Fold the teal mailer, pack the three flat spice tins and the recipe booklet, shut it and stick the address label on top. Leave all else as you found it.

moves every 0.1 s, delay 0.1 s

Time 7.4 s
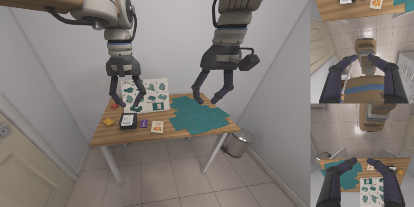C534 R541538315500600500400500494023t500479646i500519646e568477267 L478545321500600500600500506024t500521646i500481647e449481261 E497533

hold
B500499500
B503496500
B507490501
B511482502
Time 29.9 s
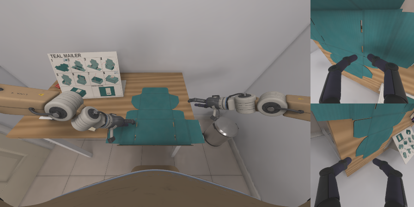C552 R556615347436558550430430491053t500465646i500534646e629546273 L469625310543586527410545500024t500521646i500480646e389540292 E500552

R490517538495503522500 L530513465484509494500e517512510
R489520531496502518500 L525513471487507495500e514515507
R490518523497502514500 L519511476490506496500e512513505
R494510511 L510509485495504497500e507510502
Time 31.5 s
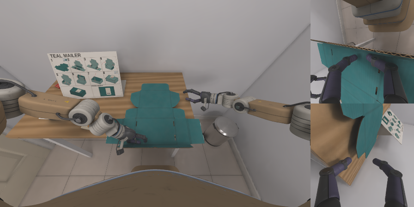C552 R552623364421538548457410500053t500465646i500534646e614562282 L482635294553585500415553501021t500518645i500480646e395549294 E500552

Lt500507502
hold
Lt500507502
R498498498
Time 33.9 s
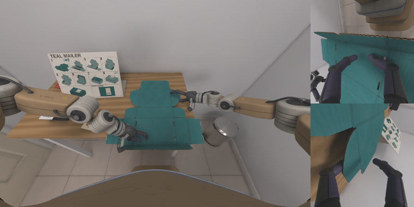C552 R531623364420539546453412491053t500465646i500534646e606562288 L484630298555583505417555492025t500522646i500480646e396548294 E500552

L517499523502475494500
L516500522502476494500e512515502
L514504519502480495500
L510508513502487496500
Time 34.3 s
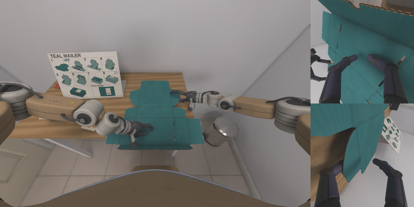C552 R531623364420539546453412491053t500465646i500534646e607562288 L491630308556578526429562467024t500521646i500480646e400554295 E500552

L505510508
R499497498502498498500 L502510504
R499493496505495496500 L501511503
R498485490511489493500 L501509502t500505502
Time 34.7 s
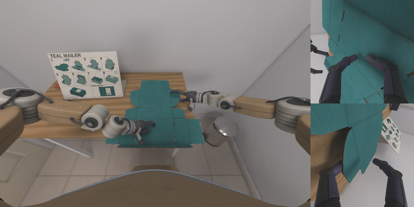C552 R531622364420539545452413489054t500464646i500534646e607561288 L494634312556577532434564462018t500515644i500480646e402559294 E500552

R498477482519482488500t500502500 L500506500500500500500t500509504
R499471475527475484500 Lt500512505
R501471469530472484500t500503500 Lt500515506
R503472465530470485500 Lt500517506
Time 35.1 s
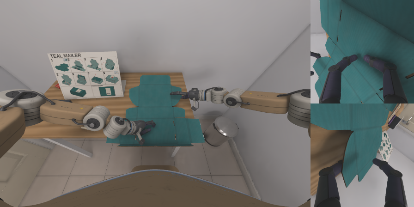C552 R531613356416542534446433449054t500463646i500534646e613549289 L494635312556576532434564462014t500511642i500480646e402559294 E500552

R504476463529470487500t500503500 Lt500519507
R505480462527471490500t500504500 Lt500520506
R506484460524473493500e513485491 Lt500521506
R506488459522474496500e513492489 Lt500521506
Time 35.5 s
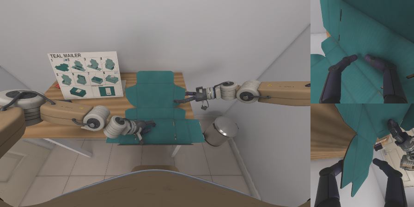C552 R533604340413546516468471410053t500464647i500534646e619538285 L494635313556576532434565462018t500514644i500480646e402559294 E500552

R506492459521474498500e512495488 Lt500522506
R506496459521476499500t500503499e510496490 Lt500523506
R506502459521478500500e510501490 Lt500524505
R505506462520480501500e509505490 Lt500525505
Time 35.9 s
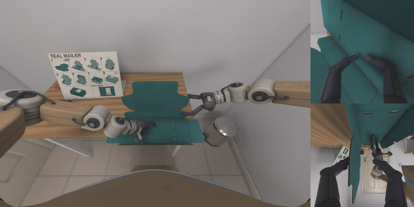C552 R535602322411546500501502400052t500465646i500534646e625536280 L494635313556576532434565462019t500516645i500480646e402559294 E500552

R505510466519482501500e507507492 Lt500525505
R503509474515486501500e504503494 Lt500526505
R502506484509491500500e501504499
R500502493e500504500 L498507498t500527504
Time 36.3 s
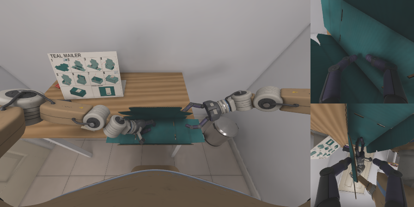C552 R537606310412546491524526407052t500466646i500534646e627538277 L494635313556576533434565462020t500517645i500480646e402559294 E500552

R499499500500500500500e500504500
R498495506496504500500t500501500e499501501
R497492513492507499500e498502502
R492494517486511503500e495509505 Lt500526505
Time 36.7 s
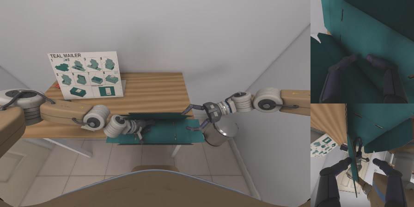C552 R537606311412546491522524405052t500466646i500534646e627539277 L494634313556576533434565462021t500518644i500480646e402559295 E500552

R482504518479514512500
R477514518480512515500
R478524518489507511500 Lt500526505
R484530515497504501500t500500499
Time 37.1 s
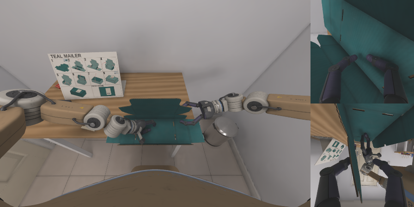C552 R530609319405531495505501400052t500466646i500534646e621552281 L494634313556576533434565462021t500518644i500480646e402559295 E500552

R490534511500504491500t500499500
R495533507501505484500
R496530503501506482500t500501500
R496525500500507484500t500502500
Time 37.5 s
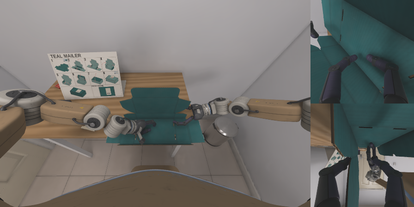C552 R527623324410544501499500400054t500464646i500534646e615554285 L495634313556576533434565462021t500518644i500480646e402559294 E500552

R496516498500508489500
R497507498500506494500t500503500
hold
Rt500504500
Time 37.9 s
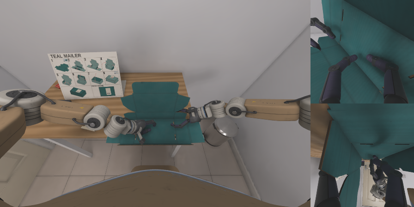C552 R526630324417555509490500401055t500463646i500534646e615554285 L495634313556576533434565462021t500518644i500480646e402559294 E500552

hold
R499499498t500505500
R499500498501501499500t500492500i500512501
R499502499504502499500t500480499i500520500
R498504498506504499500t500479499i500517500
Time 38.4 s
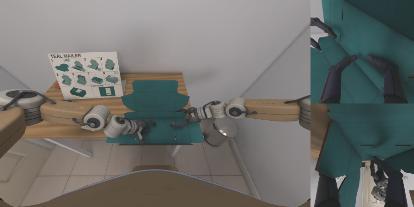C552 R526630325418556511488503401074t500454647i500545647e615555285 L495634313556576533434565462021t500518644i500480646e402559294 E500552

R497504496506505499500t500484498
R497504493505506499500t500491499
R496505492505507499500t500497499
R496506491504507500500t500501500
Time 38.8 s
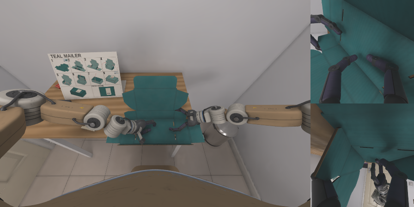C552 R525632324420556523480512403101t500436644i500554647e617557282 L495634313556576533434565462021t500518645i500480646e402559295 E500552

R495507491503506500500t500504501
R496508492503504499500t500506502
R498507495503501499500t500507502
R499506497504499500500t500506501
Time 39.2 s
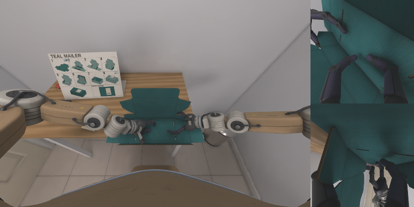C552 R524634322423556531476518405096t500441645i500554647e618560281 L495634313556576533434565462021t500518645i500480646e402559295 E500552

R500507497504498500500t500506501 Lt500526506
R501508497503497499500t500502501i500498500
R502510497503498499500t500505501i500491501
R502510497502499498500t500505501i500491501 Lt500527505
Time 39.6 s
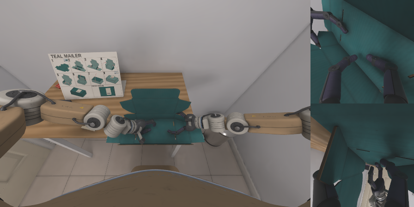C552 R524634322422555531478523405093t500443646i500553646e618560281 L495634314556576533434565462021t500518646i500480646e402559295 E500552

R503510497502499498500i500491501
hold
Rt500501501i500495501 Lt500527504
R502510498i500497500
R502511498502500498500t500499500i500499500
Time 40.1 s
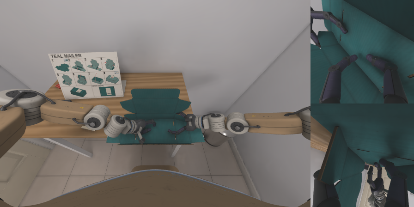C552 R524634322422555530479523405091t500444646i500552646e618560281 L495634314556576533434565462021t500518645i500480646e402559295 E500552

R503512498503499497500
R504513497504499497500i500499501
Ri500500501
R504513498t500500501
Lt500527504
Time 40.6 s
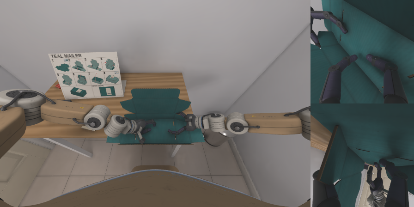C552 R524634322421554530480523405093t500442646i500552646e618560281 L495634314556576533435565462021t500518645i500480646e402559295 E500552

Ri500501501
Rt500502500
Lt500527504
L497505498t500504503i500504500
L496500498t500499502
L493493498500501501500t500497501i500504500
L488484499500503500500t500498500i500504500
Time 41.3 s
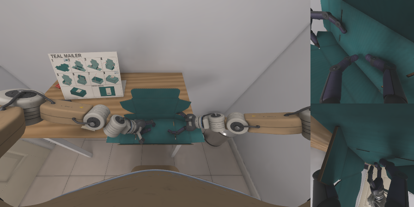C552 R524634322421554530480523405093t500442646i500552646e618560281 L493634313556577532434564462016t500516646i500484646e401558295 E500552

L478482501500507498500t500493497i500508497
L463490503501513497500t500485494i500520491e460483482
Re497504502 L452496505502516496500t500499500i500503499e455483474
L449499506501517495500t500495498i500508497
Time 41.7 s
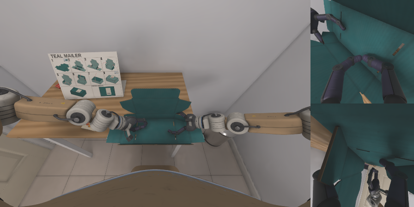C552 R524634322421554530480523405093t500442646i500551646e618559281 L479629314563574524431567473000t500507643i500494643e386551288 E500552

L450500506501517495500t500506503i500494504
L449500506501518495500
L451500507501517496500i500494503
L453500511501515497500
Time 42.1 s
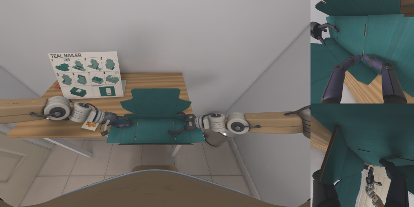C552 R524634322421554530480523405093t500442646i500551646e618559281 L458629317572569508431572492007t500513646i500489646e376547279 E500552

L455499518501511497500
L461498526500506498500
L471498534499503500500
L487498541
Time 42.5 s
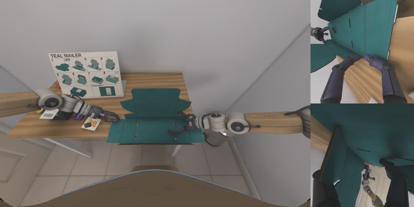C552 R525634322422554530480523405093t500442646i500551646e618559281 L441629328574567500433574500009t500513646i500488647e378545282 E500552

L505499539
L520500528
L529499514
L532498499501500500500e508499506
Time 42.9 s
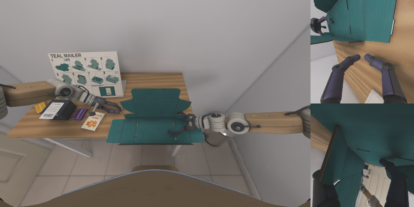C552 R524634322421554530480523405093t500442646i500552646e618559281 L447629340574567499433574500009t500513646i500488647e388548290 E500552

L528499487
L518500480
L509501474
L505501470
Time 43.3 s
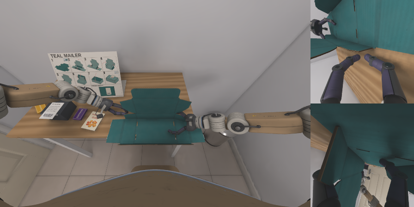C552 R524634322421554530480523405093t500442646i500552646e618559281 L455629333574567500433574500009t500513646i500488647e385547288 E500552

L508501467
L518501467
L530502469499498500500
L545503473499492500500i500493503
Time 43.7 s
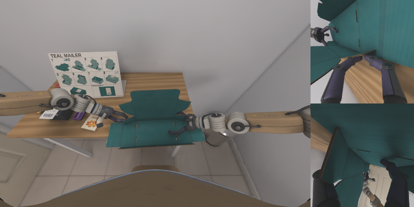C552 R525634321421555528482522404097t500442646i500556645e619559281 L461630321574567502433574499001t500513646i500496643e381548283 E500552

L554502487500488500500i500489504e513513508
L557501506500486500500i500486505e527514519
Rt500502500i500491502 L547501516500487500500i500489504
Rt500503501i500489503 L525500511i500495502
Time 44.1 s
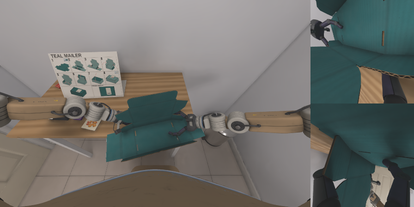C552 R525634321421555527481521404099t500443646i500559644e618559281 L480631322573567516434574487012t500513646i500484648e388554288 E500552

Li500501500
Rt500505501i500487503 Li500504498
Rt500506501i500485503 L498497495499501502500t500499499i500504498
L479494485499505503500i500503499
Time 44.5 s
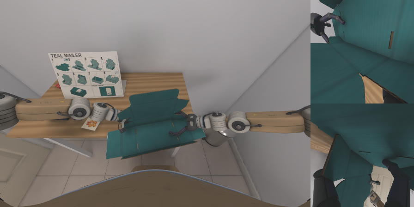C552 R525634321421555527482521404097t500445646i500559644e619558281 L481631322575565516437576487011t500514646i500486647e388555288 E500552

L460494477499509504500
Rt500502500 L450498471499511503500
L447501467499512501500
L450502465499510501500t500501501e474486473
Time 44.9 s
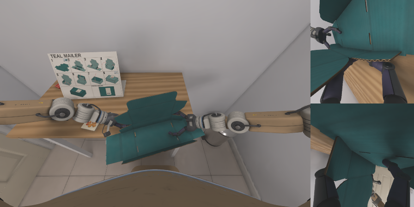C552 R525634321421555527482521404093t500448647i500558644e618559281 L462629312575566506434575496010t500513645i500486647e375549278 E500552

Rt500502500i500484503 L454502464499507501500i500503499e476487471
Rt500501500i500485503 L457500466e477489467
Rt500499500i500487503 L463500463
Ri500489503 L473500459
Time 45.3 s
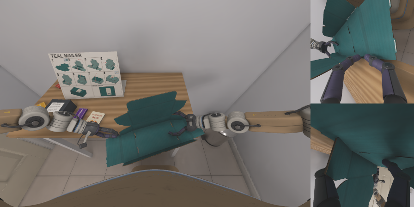C552 R525634321421555527482521404093t500448646i500558644e618559282 L444630297574567501433574500008t500513646i500488646e365544264 E500552

Rt500498500i500490503 L485500455i500499500
L499499457
Rt500498500i500491502 L511499463
L522499479
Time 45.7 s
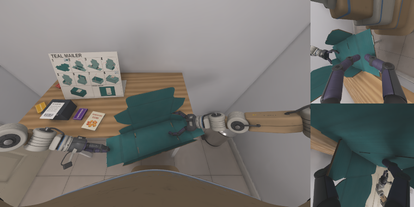C552 R525634321421555527482521404096t500446646i500558644e618559282 L442630279574567501433574500009t500513646i500488646e360543252 E500552

Ri500492502 L528499495
L529500508
L525501516
L517503520
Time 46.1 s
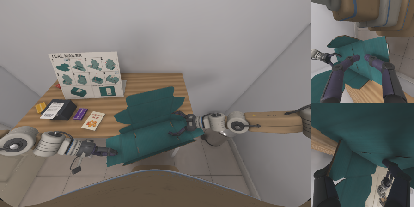C552 R525634321421555527482521404097t500445646i500559644e618559282 L453630280574567500433574500009t500513646i500487646e364547260 E500552

L509501525
L503496531
Ri500492503 L505491535
L516489537
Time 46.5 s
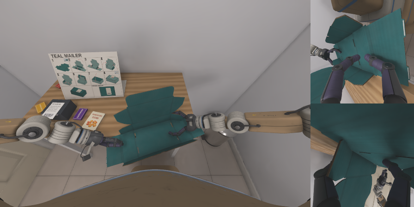C552 R525634321421555527481521404097t500445646i500559644e618559282 L456630293574567500433574500009t500513646i500487646e368547268 E500552

L530490534
Rt500501500i500490503 L543493525
Rt500503500i500486503 L551499508
Rt500505500i500484503 L553505486
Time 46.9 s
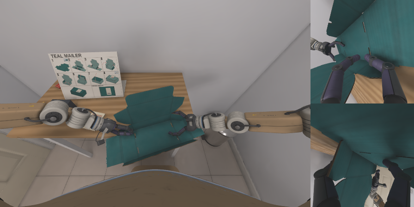C552 R525634321421555527481521404097t500446646i500559644e618559282 L472627303574567500433574500009t500513646i500487646e378550281 E500552

Ri500483503 L543507477
Ri500484503 L522504484e512509508
Rt500500501i500487503
Rt500499500i500489502 L499499499
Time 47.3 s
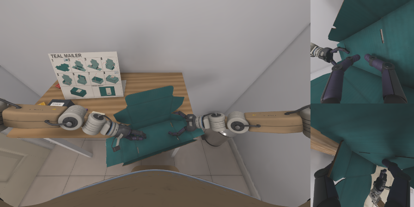C552 R524634321421555527481521404093t500449646i500558644e618559282 L484629297574567500433574500009t500513646i500487646e384555286 E500552

Rt500498500i500490503
Rt500498500
Ri500491503
Rt500499500
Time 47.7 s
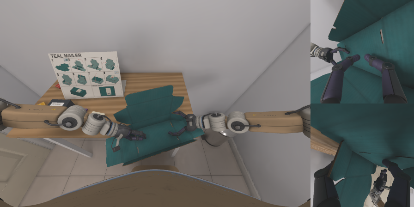C552 R525634321421555527481521404096t500446646i500559644e618559282 L483629297574567500433574500009t500513646i500487646e384555285 E500552

hold
L500500500
Rt500501500i500489503 L500501500
Rt500502500i500488502 L500500500
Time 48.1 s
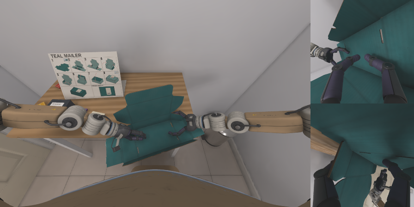C552 R525634321421555527481521404097t500445646i500559644e618559282 L483630297574567500433574500009t500513646i500487646e384555285 E500552

Rt500503500i500487502
Ri500486503
Ri500487503
Rt500500501i500489503
Rt500499500i500490503 L501499501500498501500t500507500i500493500
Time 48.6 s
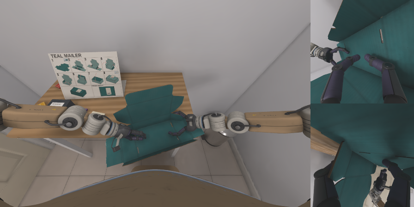C552 R524634321421555527481521404095t500447646i500559644e618559282 L483629297574567500433574500009t500513646i500487646e384555285 E500552

Rt500498500i500491503 L504499505499493503500
L508499510499488505500
L512500513499482507500
Ri500491503 L514500515498479509500
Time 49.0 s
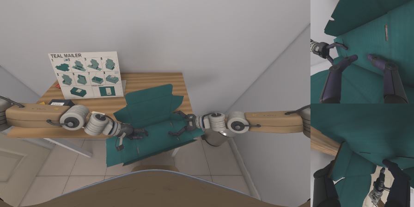C552 R525634321421555527481521404097t500445646i500559644e618559282 L486630301569572511429569487023t500520646i500481647e388556288 E500552

L514501515498479509500
R502511501t500501500i500490503 L511504512499483507500
R502510501t500503501i500487503 L506508506500490504500
R501508500t500505501i500483503 L501509501
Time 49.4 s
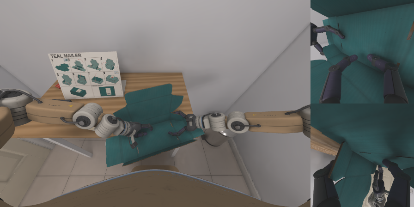C552 R524634321421555527481521404097t500446646i500559644e618559281 L490632307557579525428562469023t500520646i500481647e397557293 E500552

R501506500 L498508499
Rt500503500 L497506498e500501499
R501506502 Le500499500
Lt500505501
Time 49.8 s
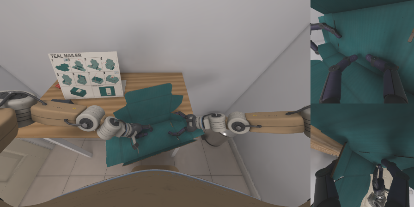C552 R524634320422555528482522404089t500450647i500556645e618559281 L490635306556579525428562468019t500516645i500481647e398558293 E500552

Rt500499500i500489502 Lt500506502
Rt500498500i500490502 Lt500507502
Rt500497500i500491502 Lt500508502
Ri500492502 Lt500509503
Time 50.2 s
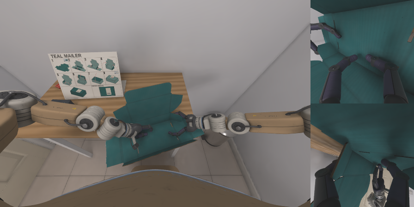C552 R524634320422555528482523404092t500448647i500556645e618559281 L490635306556579525428562468019t500516644i500481647e397558293 E500552

Lt500509503
Ri500492501 Lt500510503
L499502499t500510503
R501506501t500499499i500493501 L498504499t500511503
R501505501 L498505499
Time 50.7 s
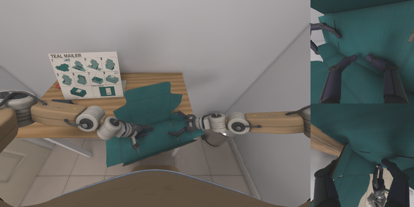C552 R524634321422555528481523404094t500446647i500557645e618559281 L490634306556579525428562468020t500517645i500481647e397558293 E500552

L498506499t500513504
R501505502 L498505499
L498504501500502501500t500515505
R501505503 L499504504500504500500t500517505
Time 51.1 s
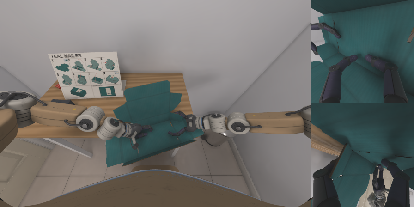C552 R524634321422555529481523405095t500445646i500557645e618559281 L490635306557579525428562468018t500515644i500481647e397558293 E500552

R502505504 L499504509500506500500t500518505
R502505506 L499505515500507501500t500519505
R502505507 L499505517500509501500t500519505
R502505507 L499505517500510500500t500520505
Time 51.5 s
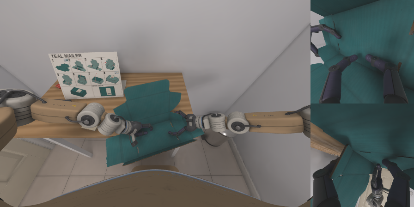C552 R525634322422555529481523405097t500445646i500559645e618559282 L490635310558579519425562475019t500516644i500481647e398556295 E500552

R502505507 L499505517500509500500t500521505
R501505507 L499505517501509501500t500522505
R501505507 L500506517501509501500
R501505507i500489502 L500506516500509500500t500522505
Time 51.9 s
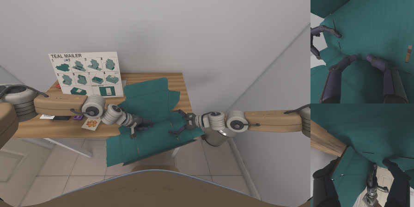C552 R525634324422555529481523405098t500445646i500560644e617559283 L491635316561579511423562485020t500517645i500481647e401554297 E500552

R501505507t500501500 L499506513500508500500
R500505505 L499505510501506500500
Rt500504501i500487502 L499506506t500522505
Rt500505501i500486502 Lt500522505
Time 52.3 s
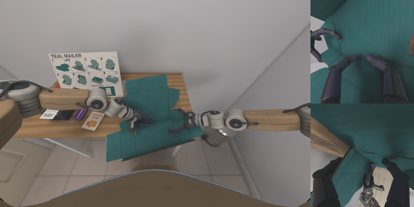C552 R524634326422555530481524405095t500445645i500556645e617559283 L491634320562578505422562493021t500518645i500481647e403552298 E500552

Rt500504501i500488502
R500505500t500502501i500494501
Rt500500501i500498500
Ri500499500 Lt500522504
